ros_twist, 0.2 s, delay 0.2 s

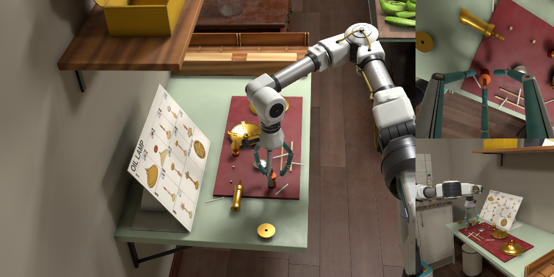R 396 -367 877, 0 0 -100, -14 -99 0, 51, tips 0 -32 200, 27 16 200, -28 16 199. Base. Camera 384 891 2134, 12 -75 -65, -99 -8 -10

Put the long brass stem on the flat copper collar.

twist: {linear: {x: 0.003, y: 0.002, z: 0.078}, angular: {x: 0.00, y: 0.00, z: 0.00}}
gripper: {position: 0.065}
thumb: {thumb_x: 0.000, thumb_y: -0.051, thumb_z: 0.001}
index: {index_x: 0.039, index_y: 0.019, index_z: 0.000}
middle: {middle_x: -0.039, middle_y: 0.019, middle_z: 0.000}
cmd_vel: {linear: {x: 0.000, y: 0.000}, angular: {z: 0.00}}
